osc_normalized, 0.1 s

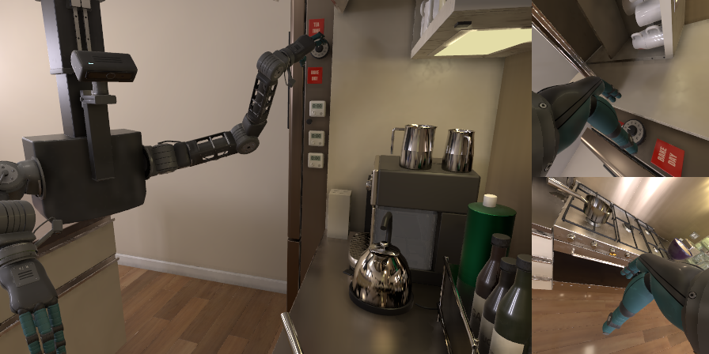R 586 -302 1082, 0 0 -100, 100 0 0, 96, tips 15 -12 123, 21 106 124, 4 106 125, -13 107 122. L 392 684 1632, -36 93 -6, -61 -29 -74, 96, tips 15 9 124, 24 -103 125, 6 -103 126, -10 -40 66. Camera 1249 -414 1509, -69 68 -24, 71 71 0

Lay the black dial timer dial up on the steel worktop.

[0.000, 0.000, 0.000, 0.000, 0.000, 0.000, -1.00, 0.000, 0.000, 0.000, 0.000, 0.000, 0.000, 0.000, 0.000, 0.000, 0.000, 0.000, 0.000, -0.058, 0.086, 0.050, 0.016, 0.003, 0.042, -1.00, 0.000, 0.000, 0.000, 0.000, 0.000, 0.000, 0.000, 0.000, 0.000, 0.000, 0.000, 0.000]
